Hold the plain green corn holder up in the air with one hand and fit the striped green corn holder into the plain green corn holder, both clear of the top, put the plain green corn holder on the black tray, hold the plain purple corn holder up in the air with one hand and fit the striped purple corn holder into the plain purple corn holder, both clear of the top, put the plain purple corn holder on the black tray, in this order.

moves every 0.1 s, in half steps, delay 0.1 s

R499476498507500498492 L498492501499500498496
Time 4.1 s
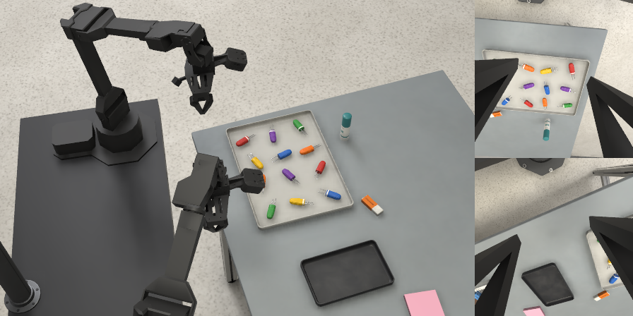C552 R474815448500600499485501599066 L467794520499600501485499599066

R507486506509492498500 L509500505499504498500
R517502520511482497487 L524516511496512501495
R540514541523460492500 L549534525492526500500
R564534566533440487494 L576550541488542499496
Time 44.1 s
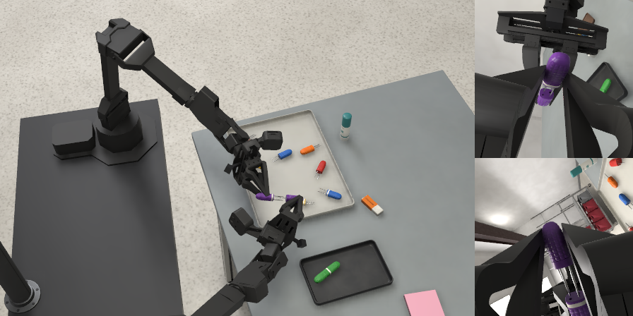C552 R522810460540506591475597505017 L504807458545514412479598505017

hold
L506482500
L508482500
hold
L508482500
hold
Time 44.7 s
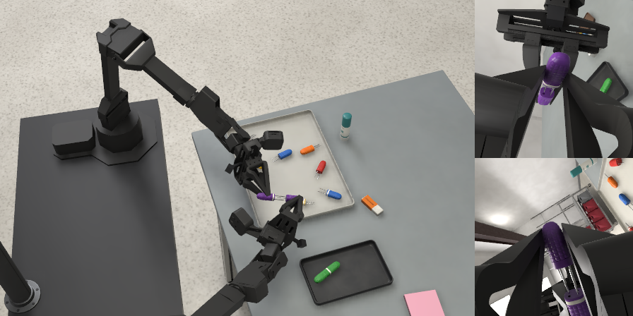C552 R522810460540506591475597505017 L505807458545514412479598505017

L506482500
L506482500
L506482500
R494464498 L508482500
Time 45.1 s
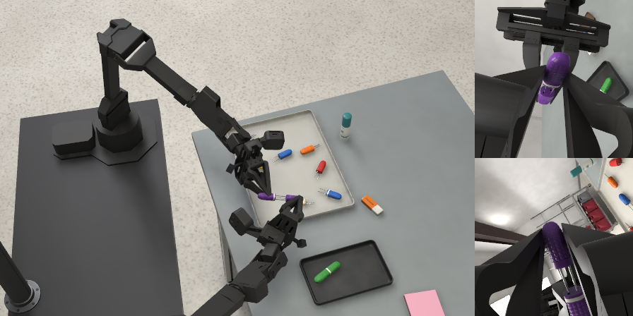C552 R522810460540506591475597505017 L506807458545514412479598505017

R492462500507498496500 L510482503497498497500
R487462501 L511484505
R484460504508496494500 L511484505497496497500
L511484505
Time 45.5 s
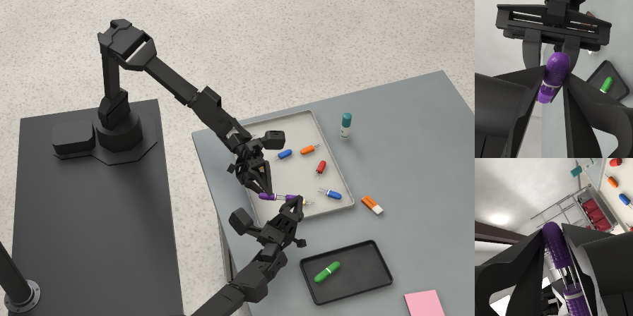C552 R522810461540505591475597505017 L506807458545514412479598504017

hold
R490464499506498495500 L507486504499498498500
R492464500
hold
R487460501 L511486505
R471444506510494493500 L523490513498494499500
R453426511513490489500 L538494519500490500500
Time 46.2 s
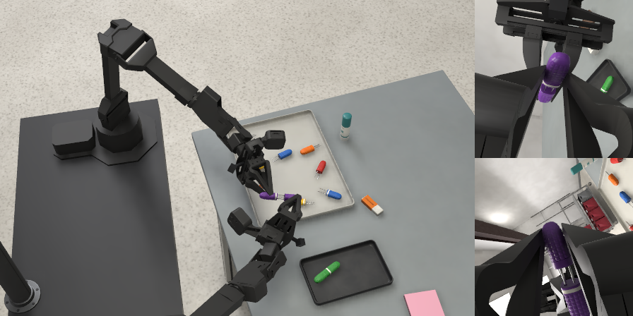C552 R521809461540505592475597505017 L506807458546514412479598504017

R441420516514486487500 L549498526500486500500
R431418522514484487500 L558502531499484502500
R431416522514484487500 L559502534
R426414525 L562504537499484502500
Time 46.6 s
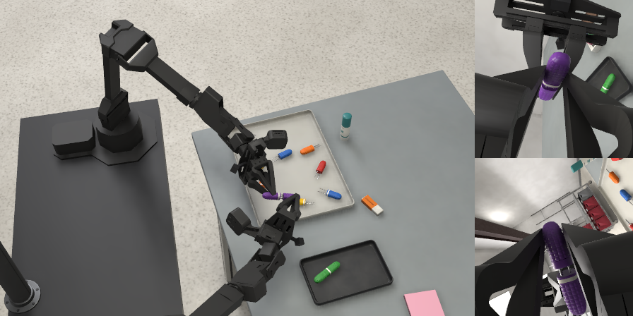C552 R520809461538504592476597506017 L509808458547514413479598504017

L556504537
R426414525 L555504539
R424414526514484487500
R428420525513484489500 L547500539
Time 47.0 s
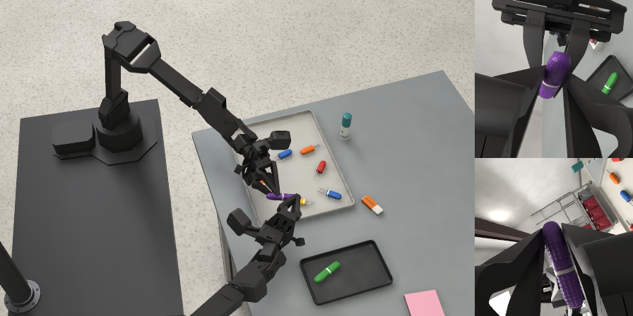C552 R521809461539504592477597506017 L511808458547514413478598504017

R454440516510492495500 L524484524499494498500
R484462504507498498500 L504466509495502494500
R494470500506502500500 L494460505494504492500
R499474498504502501500 L493458502
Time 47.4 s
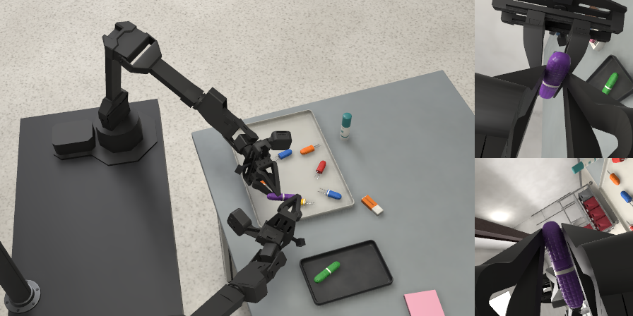C552 R521809461539504592476597506017 L511808458546514413478597504017

R498472499504500499500 L496462501
R494468498 L499466502
L499466502496500493500
hold
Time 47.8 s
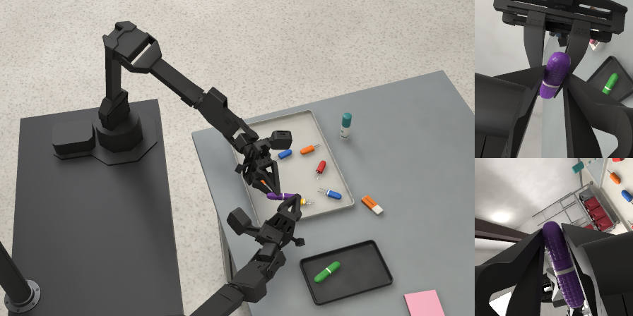C552 R521809461540504592475597507017 L511807458546514412478598504017

hold
R496464499505500497500 L499466502496500493521
R496462499507500496500 L498466506
L489458516
R496458499508500494500 L479450531494500492500
